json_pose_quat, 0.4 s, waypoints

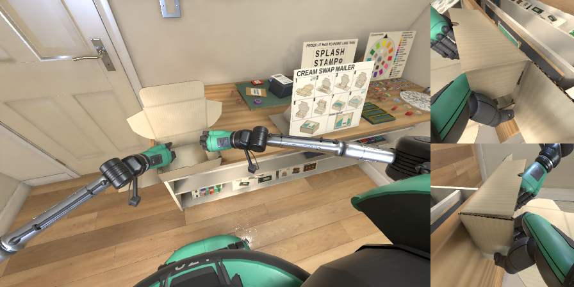R 495 -108 846, 75 9 -65, -8 100 5, 20, tips 13 28 123, 20 65 124, 4 61 124, -12 64 122, -28 66 110. L 496 99 819, 76 15 -63, -8 99 13, 22, tips 17 -25 126, 14 -90 125, 6 -34 83, -10 -36 96, -28 -89 109. Base. Head -14 45. Camera 121 -21 1308, 61 -17 -77, -24 -97 2
{"right": {"position": [0.495, -0.108, 0.846], "rotation": [0.416, -0.025, 0.908, 0.037], "gripper": 0.020, "thumb": [0.013, 0.028, 0.123], "index": [0.020, 0.065, 0.124], "middle": [0.004, 0.061, 0.124], "ring": [-0.012, 0.064, 0.122], "little": [-0.028, 0.066, 0.110]}, "left": {"position": [0.496, 0.099, 0.819], "rotation": [0.420, -0.010, 0.904, 0.078], "gripper": 0.022, "thumb": [0.017, -0.025, 0.126], "index": [0.014, -0.090, 0.125], "middle": [0.006, -0.034, 0.083], "ring": [-0.010, -0.036, 0.096], "little": [-0.028, -0.089, 0.109]}, "base": [0.000, 0.000, 0.000], "head": [-0.247, 0.784]}

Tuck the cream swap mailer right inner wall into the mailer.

{"right": {"position": [0.499, -0.111, 0.840], "rotation": [0.436, -0.033, 0.899, -0.012], "gripper": 0.000, "thumb": [0.019, 0.054, 0.114], "index": [0.020, 0.050, 0.120], "middle": [0.004, 0.053, 0.122], "ring": [-0.012, 0.058, 0.122], "little": [-0.028, 0.062, 0.109]}, "left": {"position": [0.497, 0.103, 0.808], "rotation": [0.422, -0.011, 0.902, 0.087], "gripper": 0.007, "thumb": [0.017, -0.030, 0.126], "index": [0.018, -0.092, 0.125], "middle": [0.006, -0.033, 0.082], "ring": [-0.009, -0.031, 0.092], "little": [-0.028, -0.090, 0.109]}, "head": [-0.248, 0.784]}
